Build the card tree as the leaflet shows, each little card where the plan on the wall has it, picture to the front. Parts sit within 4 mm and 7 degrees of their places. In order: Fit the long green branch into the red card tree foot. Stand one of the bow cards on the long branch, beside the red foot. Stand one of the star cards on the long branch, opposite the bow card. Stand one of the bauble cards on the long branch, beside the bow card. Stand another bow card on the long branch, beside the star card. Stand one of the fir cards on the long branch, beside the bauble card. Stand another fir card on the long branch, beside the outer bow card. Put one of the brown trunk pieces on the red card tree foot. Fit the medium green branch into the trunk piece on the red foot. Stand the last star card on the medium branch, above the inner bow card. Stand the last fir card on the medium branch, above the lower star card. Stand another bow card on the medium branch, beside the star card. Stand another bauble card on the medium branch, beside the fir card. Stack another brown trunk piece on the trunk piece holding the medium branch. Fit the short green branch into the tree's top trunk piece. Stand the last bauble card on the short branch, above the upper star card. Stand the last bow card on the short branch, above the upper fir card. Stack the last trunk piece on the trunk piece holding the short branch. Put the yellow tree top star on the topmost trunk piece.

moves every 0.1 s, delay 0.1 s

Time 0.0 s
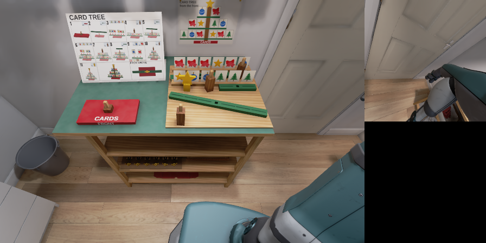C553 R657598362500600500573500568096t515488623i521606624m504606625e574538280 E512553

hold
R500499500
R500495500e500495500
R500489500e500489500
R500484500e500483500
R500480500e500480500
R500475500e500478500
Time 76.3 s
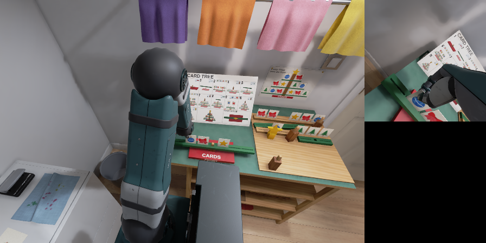C547 R504672389516599501508498600000t515541624i520552625m504552624e486542321 E420547

Rt501510497i500494498m500497499
Rt500503499i500498499m500499500
Rt500499500i500501500m500501500
Rt500497500i500503500m500503500
Rt500495500i500505500m500505500
Rt500490500i500511500m500511500
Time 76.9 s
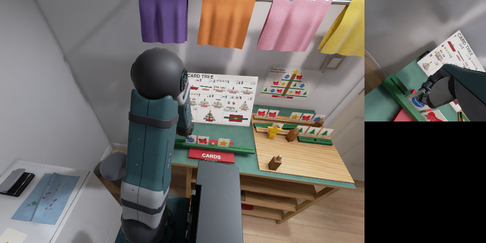C547 R504672389516599501508498600000t515539624i521554625m504553625e486542321 E420547

Rt500492500i500509500m500509500
hold
hold
hold
R500498500
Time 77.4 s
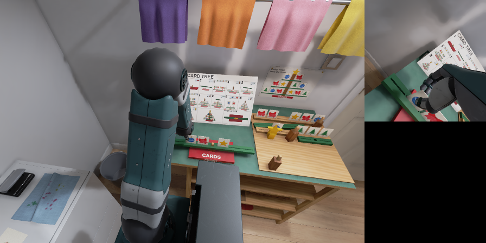C547 R504672389516599501508498600019t515530624i521564625m504564625e486542321 E420547

R501486501
R505474503
R519475513500502499500
R535483524499504498500
R545493532499504498500
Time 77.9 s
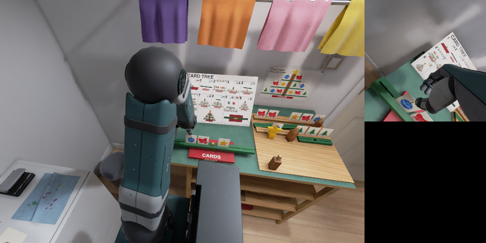C547 R510663393517599500510498599019t515530624i521564625m504564625e486539316 E420547

R548498533499504497500
R547501531499503497500
R548502531499503497500
R548502532499502497500
R546502530500502497500
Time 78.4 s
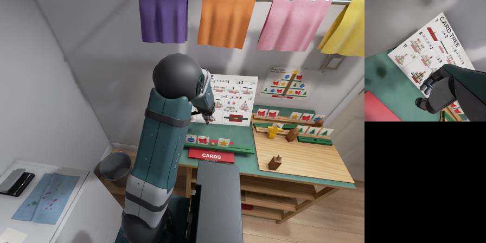C547 R533663409520598496516500599019t515530624i521564625m504564625e495546325 E420547

R538501525500501497500
R529501518
R516500509
hold
hold
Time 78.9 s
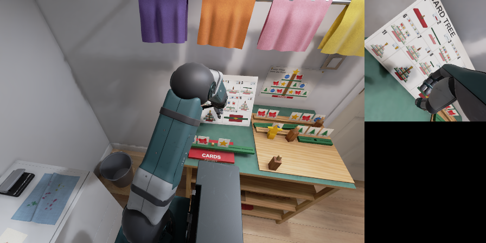C547 R548663419524597495517501598019t515530624i521564625m504564625e503555332 E420547

R500500500
R500500501500500500500
R500500500 B494500500
B484500500
B471500501
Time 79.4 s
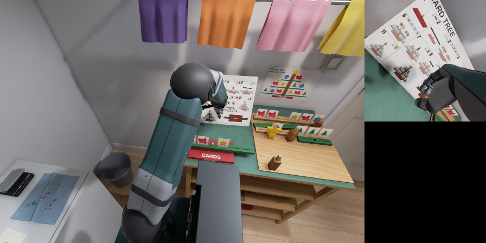C547 R549663419524597495517500598019t515530624i521564625m504564625e503555332 E420547

B460500502
B450500502
B443500503
B437500503
B433500503
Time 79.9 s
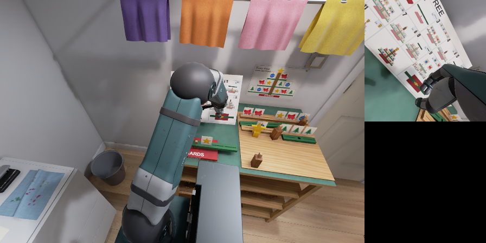C547 R549663419524597495517500598019t515530624i521564625m504564625e500555333 E420547

B432500503
B433500503
B436500503
B441500503
B449500502
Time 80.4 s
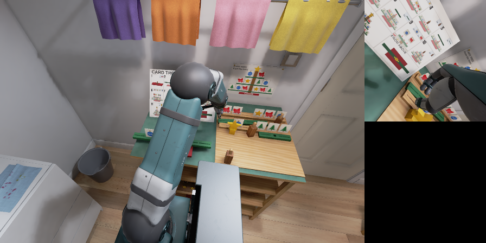C547 R548663419524597495517500598019t515530624i521564625m504564625e503555333 E420547

B459500501
B470500501
R499500500 B482500501
hold
hold
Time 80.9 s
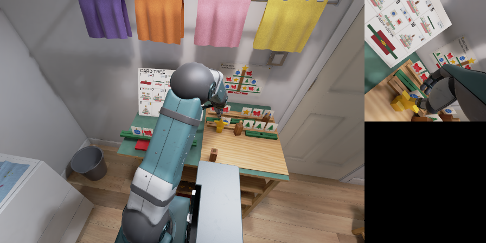C547 R548663419524597495517500598019t515530624i521564625m504564625e502555333 E420547

hold
hold
hold
hold
hold
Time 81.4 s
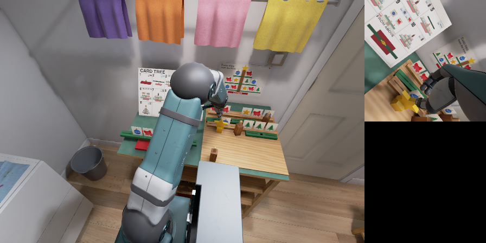C547 R548663419524597495517500598019t515530624i521564625m504564625e503555333 E420547

R507501512
R514502526
R521504539
R524504546
R525504547
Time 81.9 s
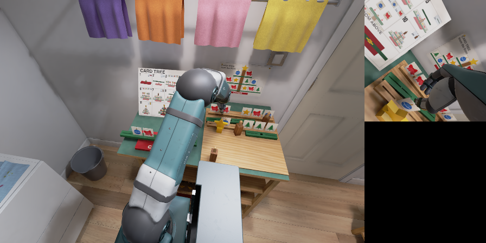C547 R554664428524597495518501598019t515530624i521564625m504564625e506562338 E420547

R523506545
R521509541
R518513535
R512520524502501500500
R506525513
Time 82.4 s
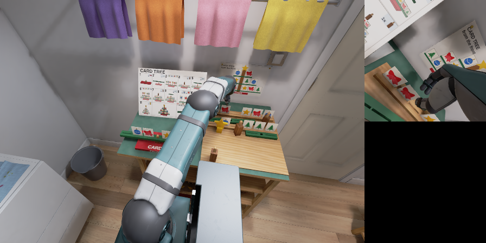C547 R566669452523597495518501598019t515530624i521564625m504564625e512586350 E420547

R502524505
R501521502
R500516500
R500512500
R500506500
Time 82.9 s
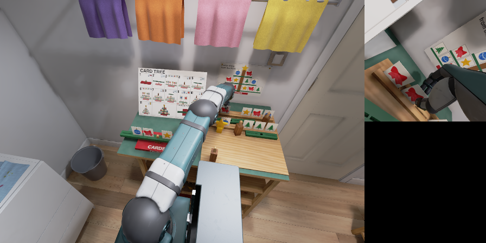C547 R567680454523597496518500598019t515530624i521564625m504564625e514598353 E420547

hold
hold
Rt500504500i500496500m500496500
hold
Ri500496500m500496500
Rt500503500i500496500m500496500
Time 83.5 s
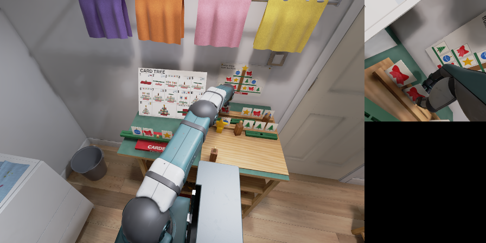C547 R567681454523597496518500598013t515533624i521561625m504560625e514599354 E420547

Ri500496500m500496500
Rt500503500i500496500m500495500
Ri500495500m500495500
Rt500503500i500495500m500495500
Rt500503500i500495500m500496500
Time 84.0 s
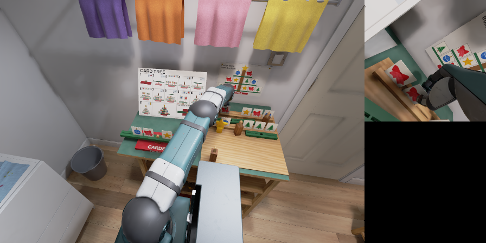C547 R567681454523597496518500598003t516536624i521555625m504554625e514599354 E420547

Rt500503501
Rt500499500i500499500m500499500
Rt500505498i500496498m500498499
Rt501511496i500493497m500496498
Rt501515494i499491496m501495497
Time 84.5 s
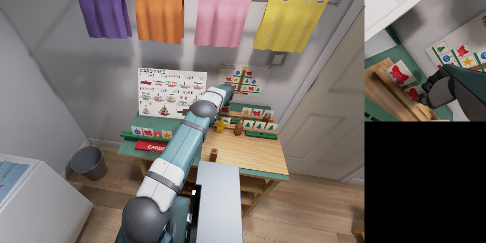C547 R567681454523597496518500598000t515538624i521551625m504551625e514599354 E420547

R499498499i499492497
R498490497t501514495i499491497m501495498
R495479494
R488473483501500500500i499491496
R480472472501499499500m500495497
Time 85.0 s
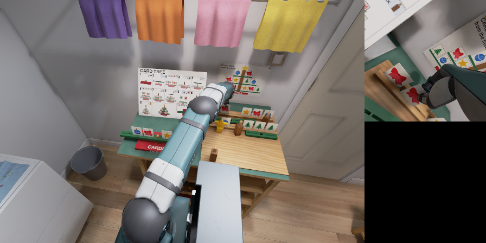C547 R565676452523597496518499598000t516539624i521550625m505551625e513594353 E420547

R475473466502499499500
R474475465
R475476465501500500500
R475476465501500500500
R474475465501500500500
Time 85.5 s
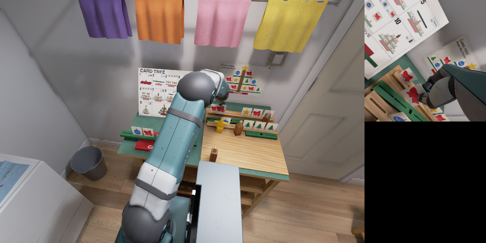C547 R553662435525597501517495598000t515539624i520550625m505550625e506565341 E420547

R475477467501500500500
R480482473
R486487481500500500500
R493493490
hold
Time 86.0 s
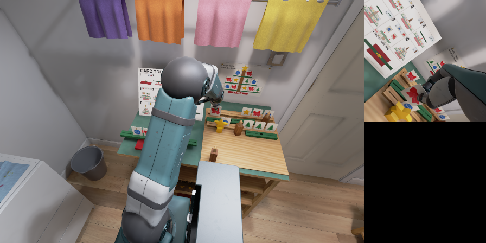C547 R543653421525597503516492598000t515539624i520550625m505550625e498549328 E420547

hold
hold
B501500500
R499500500500500500500 B510500500
R499500500 B525500500
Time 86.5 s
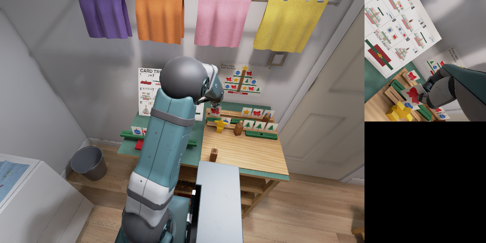C547 R542653421525597503517493598000t515539624i520550625m505550625e498549328 E420547

B539500500
B545500499
B542500499
B529500499
hold
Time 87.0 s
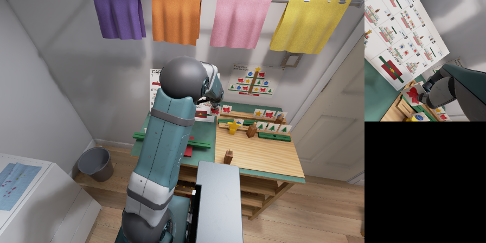C547 R543653421525597503517493598000t515539624i520550625m505550625e500549327 E420547

hold
hold
hold
hold
hold
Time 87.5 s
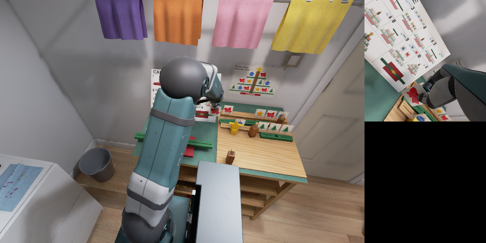C547 R542653421525597503517493598000t515539624i520550625m505550625e498549327 E420547

hold
hold
R490504490
R480508478500499501500
R471512467499498501500
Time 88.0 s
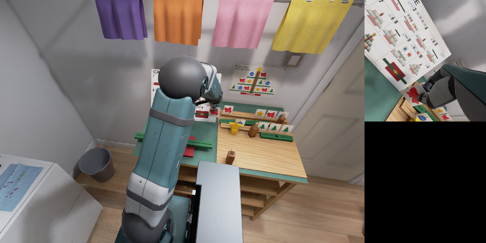C547 R540654418524597503516493598000t515539624i520550625m505550625e497548327 E420547

R466514462499498501500
R464515460499498502500
R463515460498498502500
R465515462498497502500
R468516466499497501500
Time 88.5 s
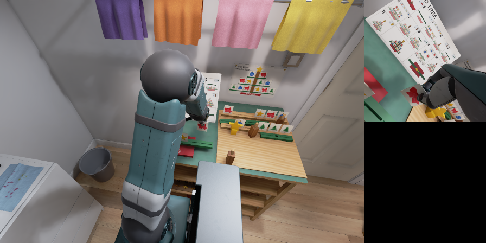C547 R522661398522598503512495599000t515539624i520550625m505550625e491541319 E420547

R478517476499498501500
R487515487
R494512495
R498507499
R500503500
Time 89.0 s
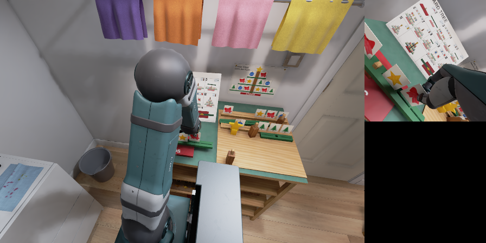C547 R514668389521598502510496599000t515539624i520550625m505550625e489541318 E420547

hold
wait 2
R499501501
R499503501499499500500t502514495m500496499
R500505501
R500505500
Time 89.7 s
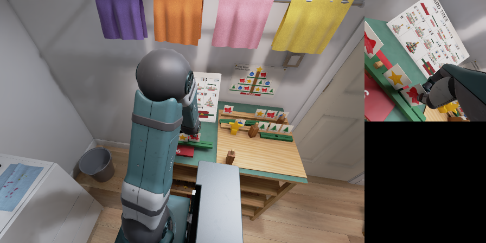C547 R514669389521598502510496599000t516539624i520550625m505550625e489541319 E420547

R500505500
R500505499
R500506500
R500506500
R500504500
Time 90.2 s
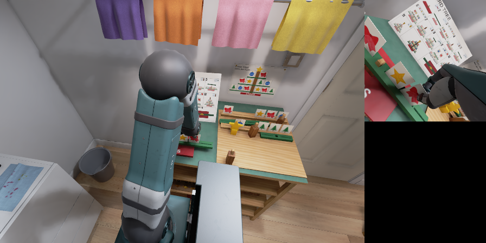C547 R514672389521598501509497600000t516539624i520550625m504550626e490543321 E420547

hold
hold
R500492500
R500484500
R500486499
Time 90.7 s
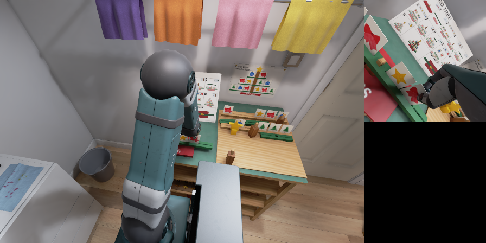C547 R514672389521598501509497600000t516539624i520550625m504550626e490543321 E420547

R500495499
R500501500i500492497m500495497
R500503501
hold
hold
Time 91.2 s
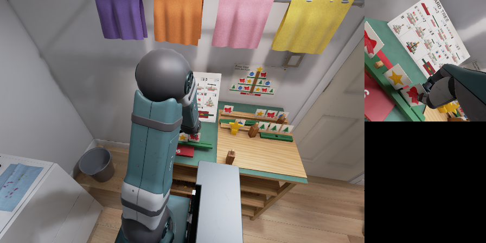C547 R514669389521598501509497600000t516540624i521551625m504550625e489541319 E420547

hold
hold
hold
hold
hold
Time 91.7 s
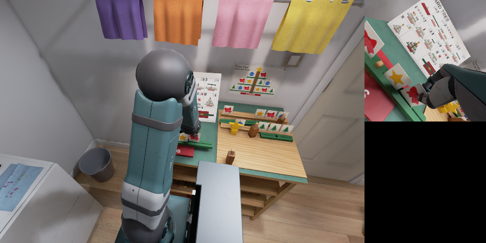C547 R514669389521598501509497600000t516540624i521551625m504550625e489541319 E420547

hold
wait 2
R500500500501499499500
R499500500501498498500
R499501499501498498500
R499500499501498498500
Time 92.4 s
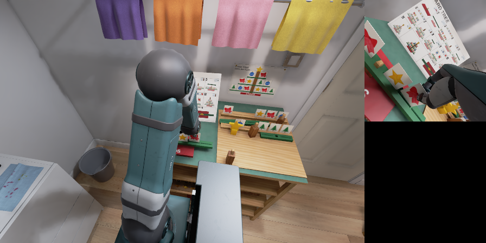C547 R514669389522597503508496600000t516540624i521551625m504550625e489541319 E420547

R499500500501498498500
R499500500501498498500
R499503499
R499505500
R500506500
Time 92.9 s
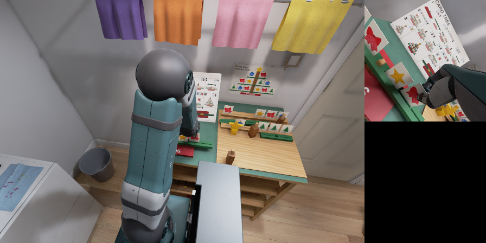C547 R513670389525597505505494600000t516540624i521551625m504550625e489541320 E420547

R500505500
R500505500
R500505500
hold
R500501500
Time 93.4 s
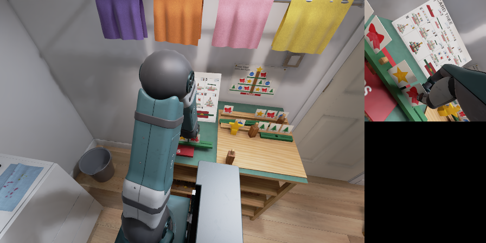C547 R513673389525597505505494600000t516540624i521551625m504550625e490543322 E420547

hold
hold
Rt500510497i500494498m500497499
Rt500503499i500498499m500499499
Rt500499500i500501500m500501500
Rt500497500i500503500m500503500
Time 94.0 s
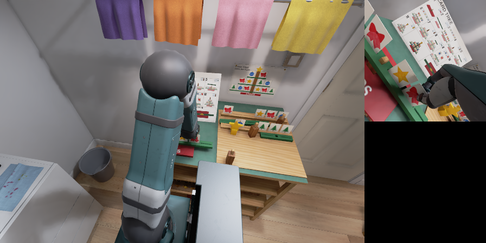C547 R513673389525597505505494600000t516539624i521551626m504550625e490543322 E420547

Rt500495500i500507500m500507500
Rt500489500i500515500m500513500
Rt500492500i500510500m500511500
Rt500497500
Rm500502500
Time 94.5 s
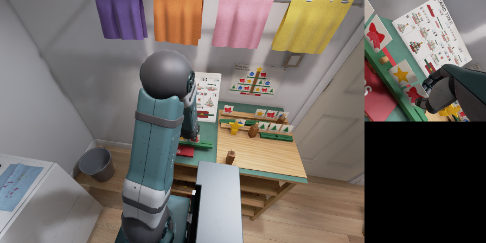C547 R513673389525597505505494600020t516529624i521564625m504563625e490543322 E420547

hold
R500497500t499500500
R500485501
R498474506
R494476522500501503500
R489485540500502506500
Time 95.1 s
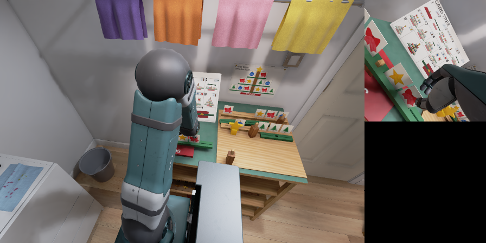C547 R513667390525597505504494600019t515530624i521564625m504564625e488540318 E420547

R487494552499503508500
R485500554499503508500
R485502553499503508500
R484503552500504508500
R484504553500505508500
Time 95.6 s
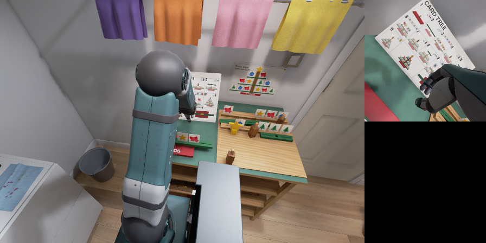C547 R507664412514599503509496600019t515530624i521564625m504564625e487546328 E420547

R485504550499504507500
R488503541499504506500
R491502529500503504500
R495500515
hold
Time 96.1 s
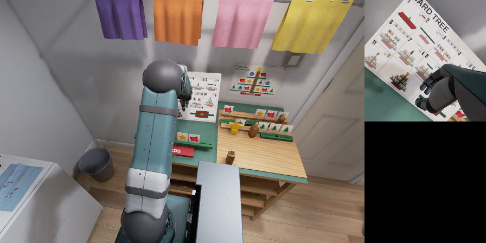C547 R500666436501600499517500599019t515530624i521564625m504564625e486557341 E420547

hold
hold
hold
B495500500
B487500500
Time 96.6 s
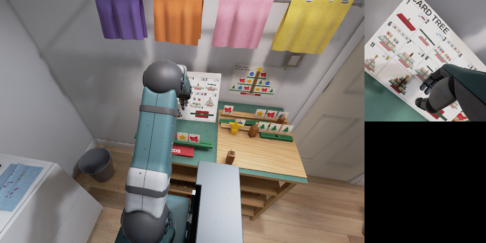C547 R499666438500600500517500599019t515530624i521564625m504564625e486558342 E420547

B477500500
B468500500
B459500500
R500500500 B452500500
B445500500
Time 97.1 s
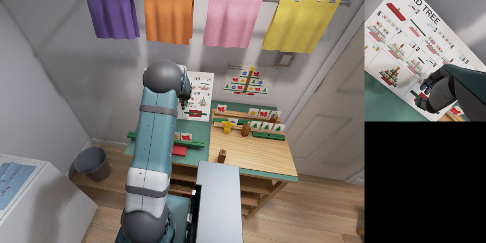C547 R500666438501600500517500599019t515530624i521564625m504564625e489558341 E420547

B440500500
B435500500
B431500499
B429500499
B427500499
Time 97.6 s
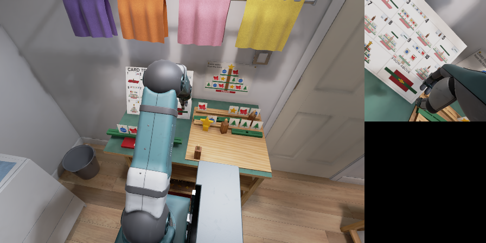C547 R499666438500600500517500599019t515530624i521564625m504564625e490558341 E420547

B426500500
B428500499
B431500499
B434500499
B439500500
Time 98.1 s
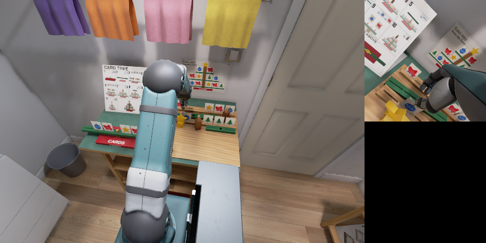C547 R499666438500600500517500599019t515530624i521564625m504564625e486558342 E420547

B445500500
B452500500
B459500500
B467500500
B476500500
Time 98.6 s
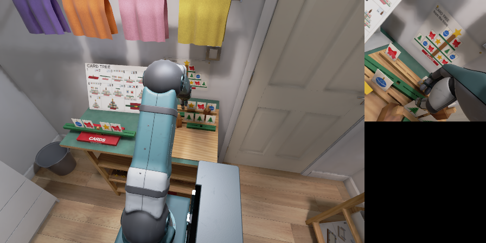C547 R499666439500600500517500599019t515530624i521564625m504564625e485558342 E420547

B485500500
hold
hold
hold
hold
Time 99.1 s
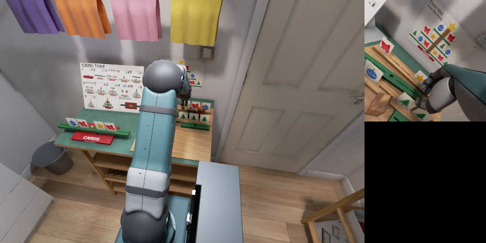C547 R499666438500600500517500599019t515530624i521564625m504564625e486558342 E420547

hold
hold
R500502500
R500510500
R500520500
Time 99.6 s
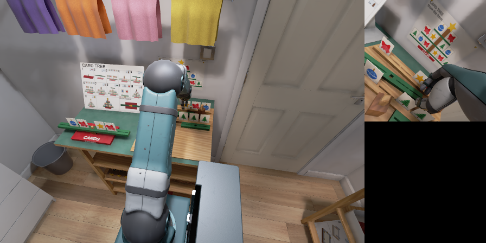C547 R499666438500600500517500599019t515530624i521564625m504564625e486558342 E420547

R499528500
R499531500
R499527500
R500518500
R500509500
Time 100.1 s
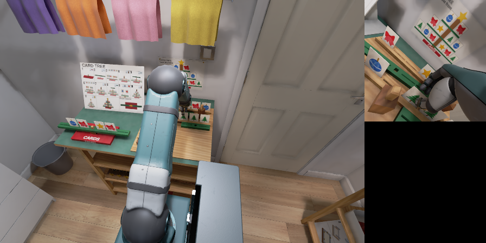C547 R499678438500600500517500599019t515530624i521564625m504564625e487565347 E420547

hold
hold
hold
Rt500504500i500495500m500495500
hold
Ri500494500m500495500
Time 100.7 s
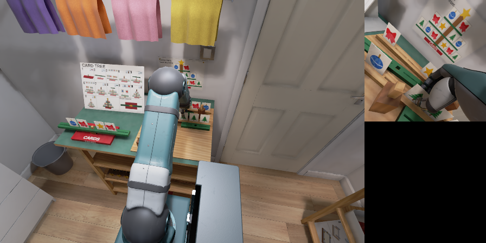C547 R499681439500600500517500599016t515532624i521562626m504562625e487566348 E420547

Rt500503500i500494500m500495500
Rt500503500i500494500m500495500
Rt500503501i500494500m500495500
Rt500503501i500495500m500494500
Rt500504500
